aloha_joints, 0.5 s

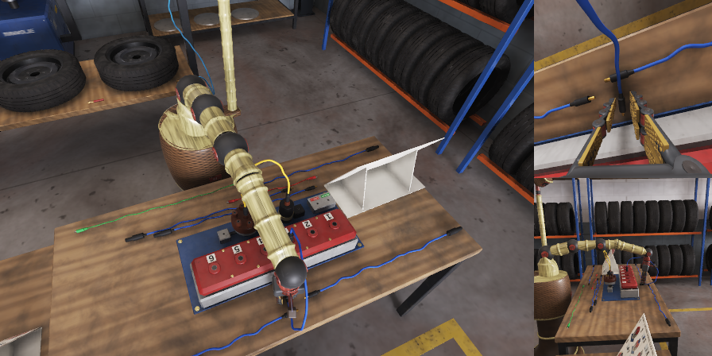R joints 0 77 2 28 5 80 -162, 857 21 33, -12 9 -99, -34 -94 -4, 28. Torso joints 218. Base. Camera 1163 -217 1059, -59 30 -75, 44 90 1
[0.005, 1.344, 0.030, 0.495, 0.089, 1.389, -2.823, 0.21, 0.218, 0.000, 0.000, 0.000]

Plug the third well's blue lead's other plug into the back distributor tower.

[-0.017, 1.341, 0.045, 0.505, 0.043, 1.359, -2.825, 0.21, 0.218, 0.000, 0.000, 0.000]
